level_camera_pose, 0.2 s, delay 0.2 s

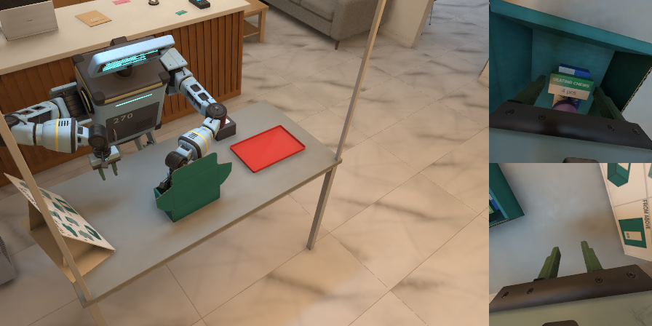R -513 1174 1119, 1 100 0, -83 1 -56, 40. L -235 1317 1138, -1 100 -1, -61 0 79, 91. Base. Camera 2178, 3 70 72, 100 -4 0
R372794530501600500417501444040 L441829534499600499439500579091 B500500500

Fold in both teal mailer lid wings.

L440806538499600499439500579091
